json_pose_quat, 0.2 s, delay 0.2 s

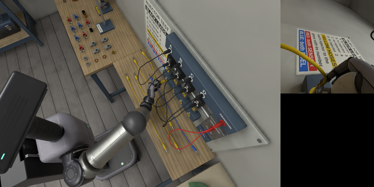R 569 108 949, 92 21 -32, 7 74 67, 0, tips 14 29 104, 14 47 105, 6 37 62, -8 34 55. Base. Camera 342 -255 1819, 10 38 -92, 89 -44 -8
{"arm": {"position": [0.569, 0.108, 0.949], "rotation": [0.510, 0.227, 0.781, 0.280], "gripper": 0.000, "thumb": [0.014, 0.029, 0.104], "index": [0.014, 0.047, 0.105], "middle": [0.006, 0.037, 0.062], "ring": [-0.008, 0.034, 0.055]}, "base": [0.000, 0.000, 0.000]}

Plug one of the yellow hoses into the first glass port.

{"arm": {"position": [0.594, 0.107, 0.948], "rotation": [0.512, 0.228, 0.780, 0.279], "thumb": [0.013, 0.035, 0.102], "index": [0.015, 0.040, 0.103], "middle": [0.006, 0.037, 0.059], "ring": [-0.008, 0.035, 0.052]}}
